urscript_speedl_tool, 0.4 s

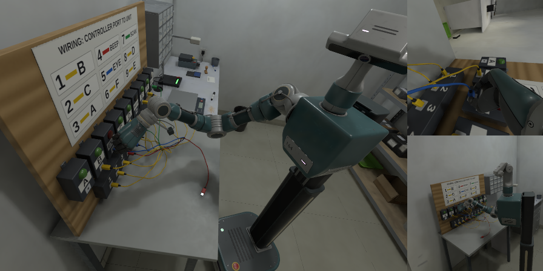R -244 558 521, -72 69 6, -9 -1 -100, 3, tips 16 34 124, 16 60 125, 7 45 63, -10 43 56, -22 42 51. Base. Camera 1562, 10 65 76, 99 -15 0

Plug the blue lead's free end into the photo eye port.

speedl(in_tool([0.000, 0.000, 0.001, 0.00, 0.00, 0.00]), a=5)
rq_move(255)
set_thumb([0.000, 0.000, 0.000])
set_index([0.000, 0.000, 0.000])
set_middle([0.000, 0.000, 0.000])
set_ring([0.000, 0.000, 0.000])
set_little([0.000, 0.000, 0.000])
set_base([0.000, 0.000, 0.000])
